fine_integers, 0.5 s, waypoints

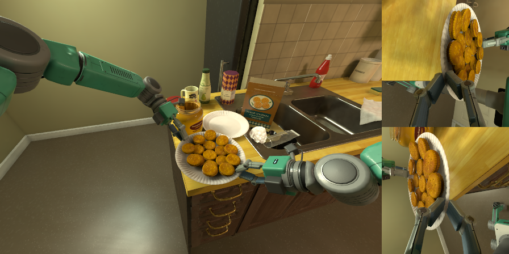R 427 -74 111, 40 68 -61, -32 -52 -79, 4. L 536 120 112, -40 -69 -61, -31 -52 80, 4. Base. Camera 130 17 490, 77 15 -62, 19 -98 0
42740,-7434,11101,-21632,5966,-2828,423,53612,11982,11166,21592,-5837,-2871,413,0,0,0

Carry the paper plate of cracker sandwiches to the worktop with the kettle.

41887,-7289,11054,-21639,5885,-2837,0,53374,12165,11187,21650,-5852,-2941,12,1,-17,0
